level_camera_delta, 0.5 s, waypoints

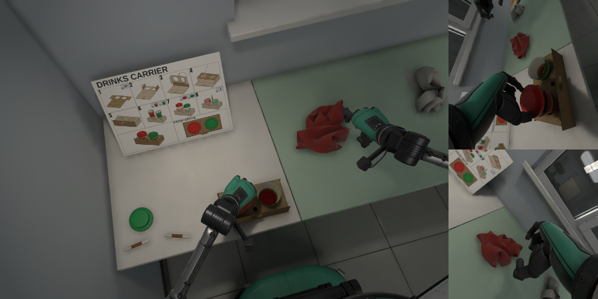R 335 818 436, 3 96 29, -47 -24 85, 31, tips 16 15 107, 16 78 108, 6 43 74, -10 40 66, -21 39 60. L -6 903 266, -21 94 27, -74 2 -67, 33, tips 15 -13 125, 15 -78 125, 6 -45 63, -10 -42 56, -22 -42 51. Base. Camera 1035, -5 90 42, 100 5 0

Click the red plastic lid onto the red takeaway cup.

R500500500500500500499t500500500i500500500m500500500r500500500l500500500 L498520499500500500485t501485498i501515498m500500500r500500500l500500500 B500500500
